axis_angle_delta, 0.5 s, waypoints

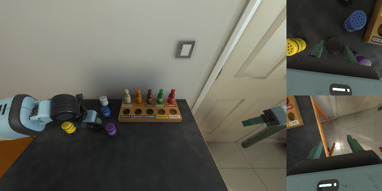R 376 -427 1040, 34 1 -94, 0 -100 -1, 79. L 463 267 911, 34 1 -94, 0 -100 0, 61. Base. Head 0 42. Camera 182 0 1353, 74 0 -67, 0 -100 0

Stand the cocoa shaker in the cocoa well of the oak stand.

right position: 0.0 0.0 0.0; rotation: -0.98 0.09 0.17 0.6
left position: 0.0 0.0 0.0; rotation: 0.91 -0.40 0.10 0.6; gripper: 5.5
base: 0.1 0.0 0.0
